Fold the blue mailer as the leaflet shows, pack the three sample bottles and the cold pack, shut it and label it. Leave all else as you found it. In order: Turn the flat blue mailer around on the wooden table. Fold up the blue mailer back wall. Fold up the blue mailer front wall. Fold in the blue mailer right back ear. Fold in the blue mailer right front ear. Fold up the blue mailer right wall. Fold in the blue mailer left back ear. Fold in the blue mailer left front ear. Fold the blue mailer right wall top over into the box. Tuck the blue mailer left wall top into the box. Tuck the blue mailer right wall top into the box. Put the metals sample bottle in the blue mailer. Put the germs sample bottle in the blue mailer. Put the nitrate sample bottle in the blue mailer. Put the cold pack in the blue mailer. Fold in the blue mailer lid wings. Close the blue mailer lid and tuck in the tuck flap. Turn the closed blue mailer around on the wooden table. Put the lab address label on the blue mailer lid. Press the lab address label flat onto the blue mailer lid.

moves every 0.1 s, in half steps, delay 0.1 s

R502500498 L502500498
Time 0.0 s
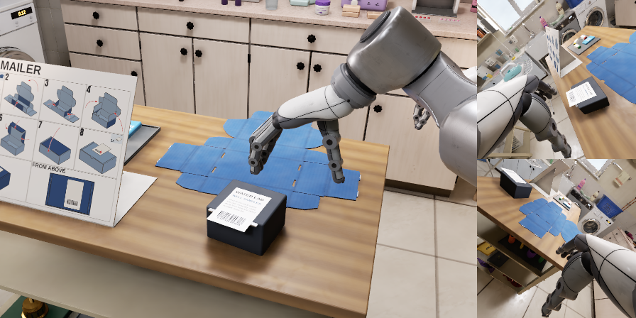C530 R627622498500600500405500530104t509490633i525612635m507613635r489613631e706519534 L530595409500600500595500470104t509510633i525388635m506387635r489387631e562539311

hold
Lr499511501
Lr499545493
Li501500500r500562468
Lr501551444
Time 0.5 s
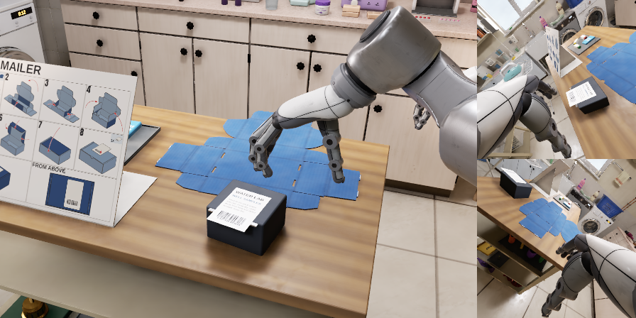C530 R627622498500600500405500530104t509490633i525612635m507613635r489613631e706519534 L530595409500600500595500470104t509510633i525388635m506387635r487435621e562539311

Lr502522452
hold
Lr500500492
Lt500498501i499497499m500501500
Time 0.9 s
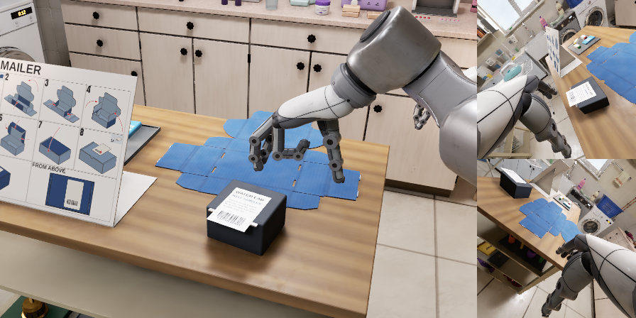C530 R627622498500600500405500530104t509490633i525612635m507613635r489613631e706519534 L530595409500600500595500470104t509510633i526388635m506387635r489457572e562539311

Lt502490501m500516501
Lt503480503
Lt505469504m502512502
Lt505467504m500515499
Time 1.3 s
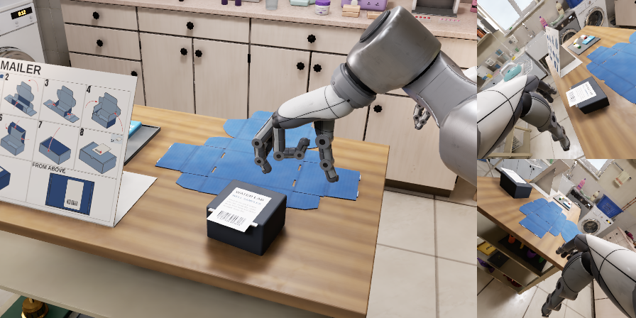C530 R627622498500600500405500530104t509490633i525612635m507613635r489613631e706519534 L530595409500600500595500470080t512489637i525385634m507403637r489457571e562539311

Lt507461498m499515498
Lt507462491m497515497
Lt507463487m498514496
Lt505475488m499514496
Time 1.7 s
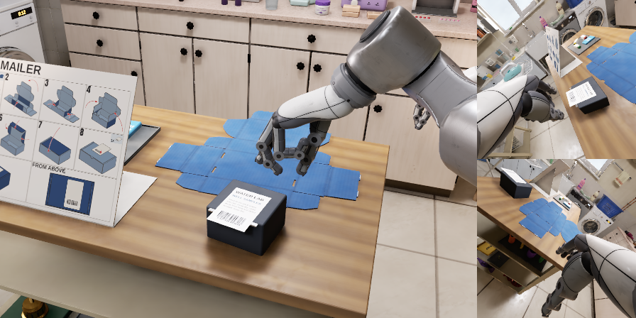C530 R627622498500600500405500530104t509490633i525612635m507613635r489613631e706519534 L530595409500600500595500470021t520440630i525385634m505423633r489457571e562539311

Lt505480485m500514495
Lt504485486m501513494
Lt503488485m501513493
Lt503490484m500512493
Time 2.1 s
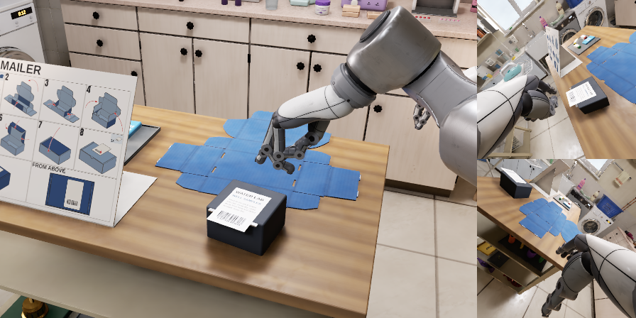C530 R627622498500600500405500530104t509490633i525612635m507613635r489613631e706519534 L530595409500600500595500470000t526418612i525385634m506441626r489457571e562539311

Lt503492484m500511492
Lt502495487m500511491
Lm500510491
L504502497m500509490
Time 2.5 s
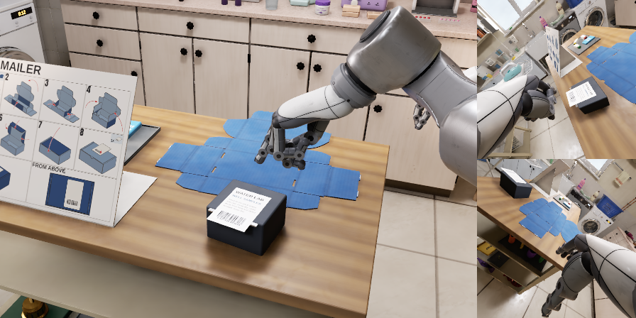C530 R627622498500600500405500530104t509490633i525612635m507613635r489613631e706519534 L530595409500600500595500470000t528412599i525384633m505456615r489457571e562539311

Lm500508490
Lm500508489
Lm500507489
Lm501506489
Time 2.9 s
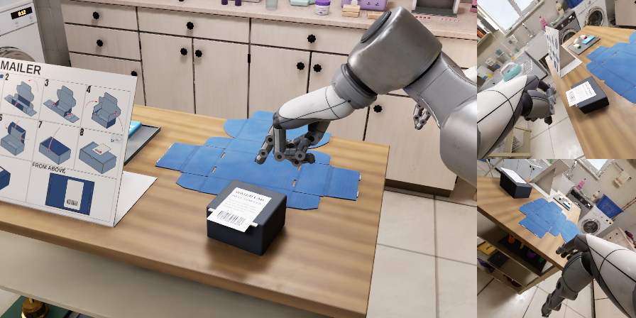C530 R627622498500600500405500530104t509490633i525612635m507613635r489613631e706519534 L530595408500600500595500470000t528412599i525384633m505466600r489457571e562539311

Lm501504490
Rr500498500 Lm500502492
Rr499474500 Lm500500494
Ri501500500r499442481 Lm500499495
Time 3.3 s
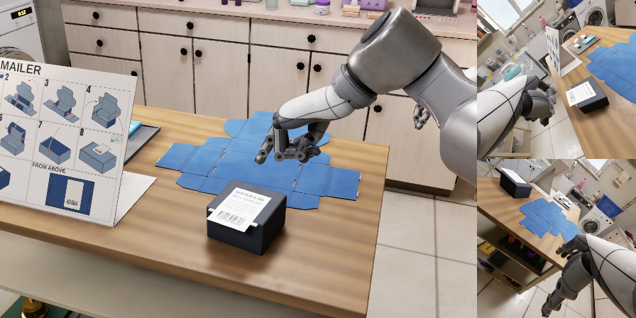C530 R627622498500600500405500530104t509490633i525612635m507613635r488604632e706519534 L530595408500600500595500470000t528412599i525384633m506470589r489457571e562539311

Rr500439454 Lm500499495
Rr502463448 Lm500498496
Rr502489466 Lm500498496
Lm500498496
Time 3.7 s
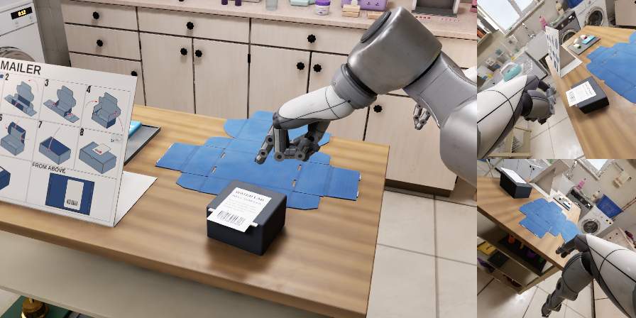C530 R627622498500600500405500530104t509490633i526612635m507613635r489543578e706519534 L530595408500600500595500470000t528412599i525383633m506468584r489457571e562539311

Rr500500494 Lm500498496
Rt501509501i499504499m500491500r500501496 Lm500498496
Rt502515502m500484501 Lm500498496
Rt505530503m501485501 Lm500498495
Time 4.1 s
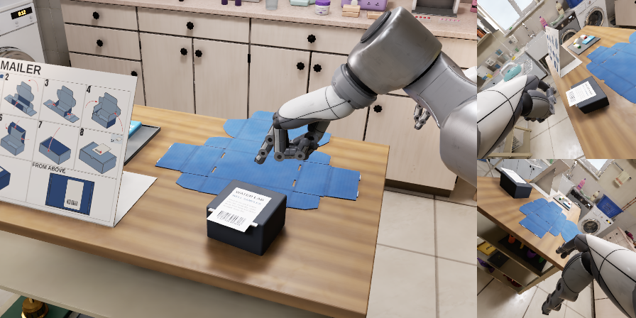C530 R627622498500600500405500530094t510499635i525614634m507603636r489543572e706519534 L530595408500600500595500470000t528412599i525383633m506466582r489457571e562539311

Rt505533501m501487501
Rt506537495m499485498 Lm500498495
Rt507536490m498485497
Rt507534486m498485497 Lm501498496
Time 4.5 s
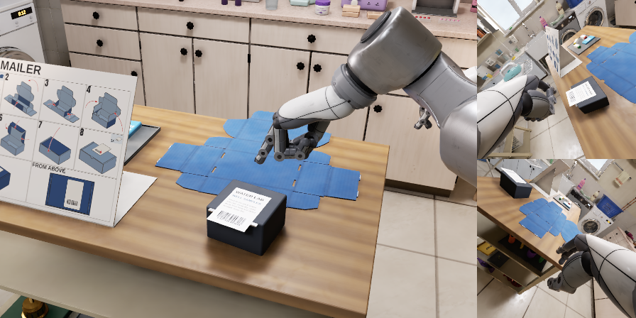C530 R627622498500600500405500530039t518544631i525614634m506584634r490543572e706519534 L530595408500600500595500470000t528412599i525383633m505464578r489457571e562539311

Rt507531481m499486496 Lm501498496
Rt507527478m500486495 Lm501498496
Rt506524475m500487494 Lt501498496m500498496
Rt504517481m500487493 Lm500498496
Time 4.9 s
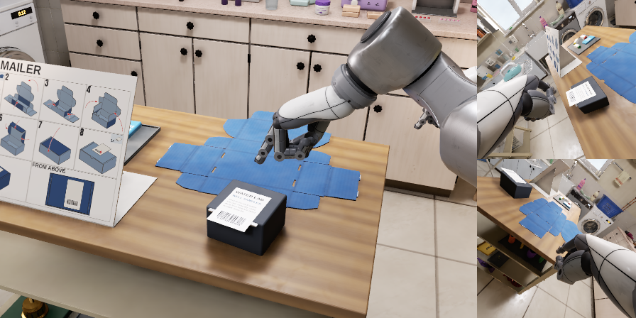C530 R627622498500600500405500530000t526581605i525614634m505565628r490543572e706519534 L530595408500600500595500470000t528412599i525383633m506462576r489457571e562539311

Rm500488493 Lm500498496
Rm500489492 Lm501498496
Rt501503495m500489491 Lm501498496
Rm501490491 Lm500497497
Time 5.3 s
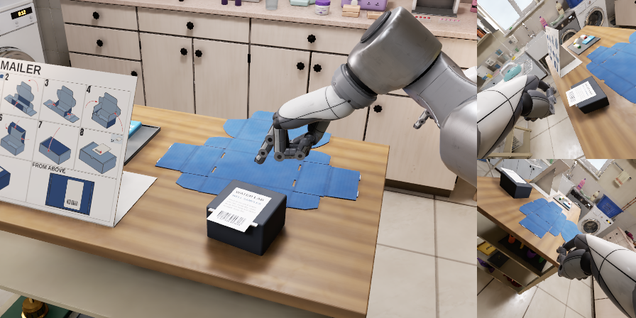C530 R627622498500600500405500530000t528587599i525616634m505550618r490543572e706519534 L530595408500600500595500470000t528412599i525383633m506460573r489457571e562539311

Rm500491490 Lm500497497
R504502497m500491490 Lm500497497
Rm500492490
Rm500493489
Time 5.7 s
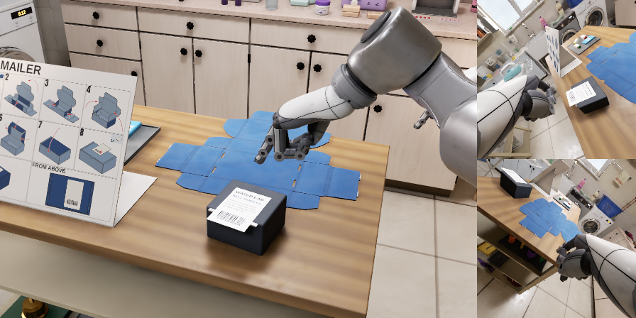C530 R627622497500600500405500530000t528587599i525616634m505538605r490543572e706519534 L530595408500600500595500470000t528412599i525383633m505457570r489457571e562539311

Rm500494489
Rm500495489
Rm500497491 B500499501
Rm500499493 B499495502
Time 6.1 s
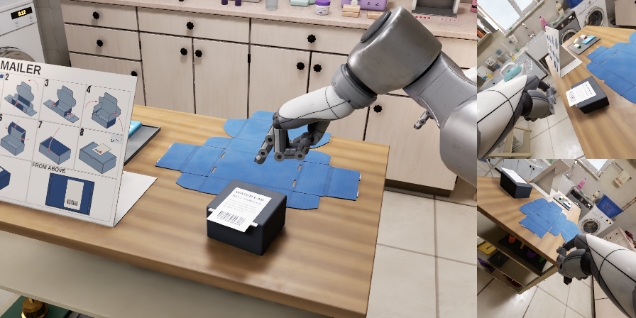C530 R627622497500600500404500530000t528587599i525616634m506531590r490543572e706519534 L530595408500600500595500470000t528412599i525383633m505457570r489457571e562539311

Rm500500494 B498490505
Rm500501495 B497486508
Rm500502496 B496482510
Rm500502496 B495477512
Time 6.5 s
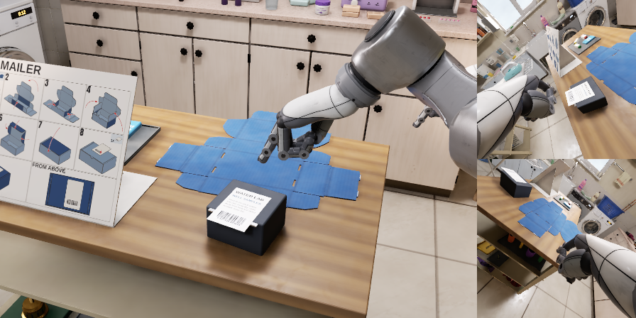C530 R627622501500600500404500528000t528587599i525616634m505532584r490543572e706519540 L532595410500600500596500472000t528412599i525383633m505457570r489457571e566539314

Rm500502496 B495472514
Rm500502495 B494468516
B493464519
Rm501502495 B492459521
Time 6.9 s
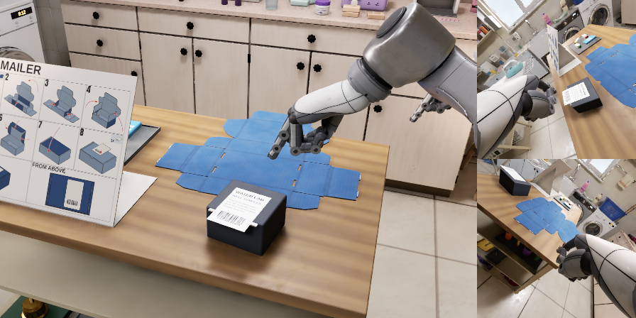C530 R628622510500600500403500523000t528587599i525616634m505534581r490543572e704519552 L538595414500600500597500477000t528412599i525383633m505457570r489457571e576539320

B492456523
B491452525
Rm500502495 B490449527
B490446528
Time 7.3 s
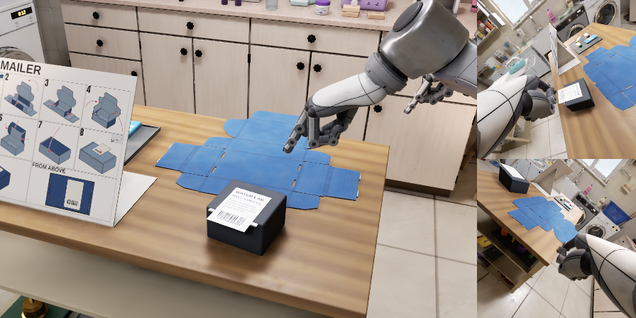C530 R628622524500600500401500515000t528588599i525616633m506535579r490543572e701519572 L545595421500600500599500485000t528412599i525383633m505457570r489457571e591539330

Rm500502496 B490443529
Rm501502496 B489440531
Rm501502496 B489438532
Rm500502496 B489436533
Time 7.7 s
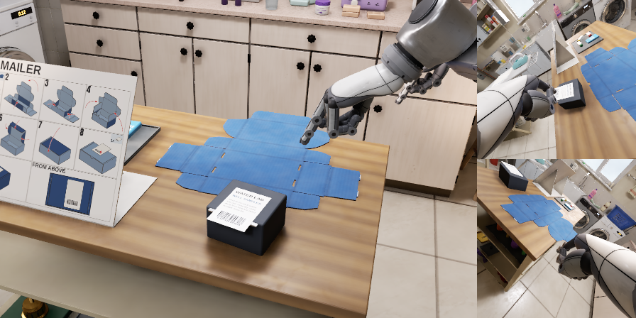C530 R626622541500600500400500506000t528588599i525616633m506537576r490543572e694519595 L553595431500600500600500494000t528412599i525383633m505457570r489457571e607539344

Rm500502496 B488434534
Rm500502496 B488433535
Rm501503496 B488432536
B488431536
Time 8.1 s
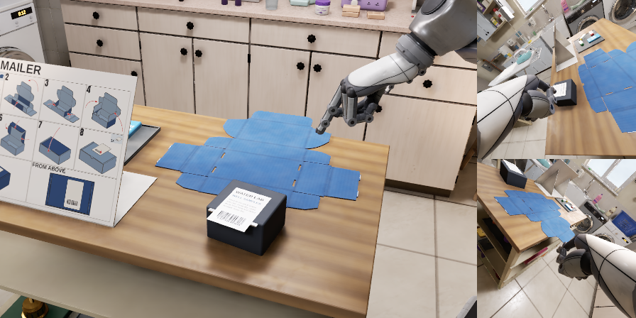C530 R622622559500600500400500495000t528588599i525616633m505540573r490543572e684519621 L562595442500600500600500505000t528412599i525383633m505457570r489457571e625539362

Rm501503497 B488431536
Rm500503497 B488431536
B487431536
B488431535
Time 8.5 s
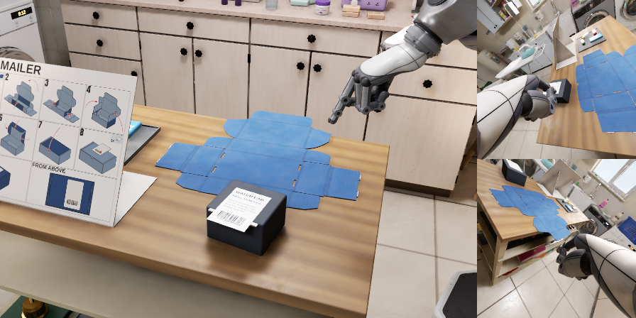C530 R616622578500600500401500484000t528588599i525616633m505543570r490543572e670519646 L569595455500600500599500516000t528412599i525383633m505457570r489457571e641539382

B488432535
B488433535
B488435534
B489437533
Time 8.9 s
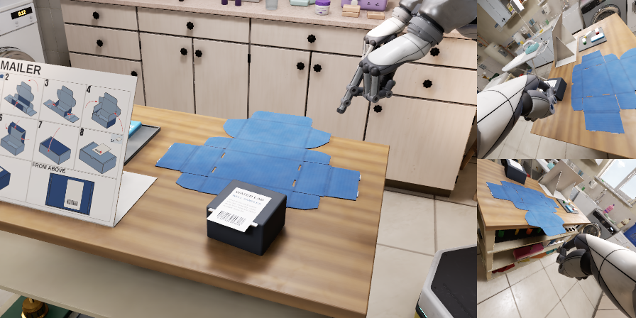C530 R608622596500600500404500473000t528588599i525616633m505543570r490543572e655519669 L574595468500600500596500527000t528412599i525383633m505457570r489457571e654539403

B489439532
B489441530
B490444529
B491447528
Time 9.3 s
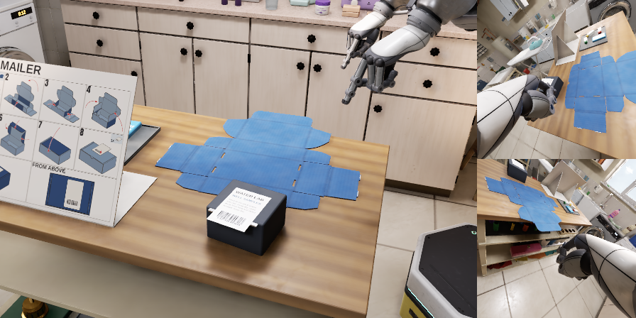C530 R599622610500600500407500464000t528588599i525616633m505543570r490543572e639519688 L578595480500600500593500536000t528412599i525383633m505457570r489457571e663539423

B491450526
B491454524
B492458522
B492461520
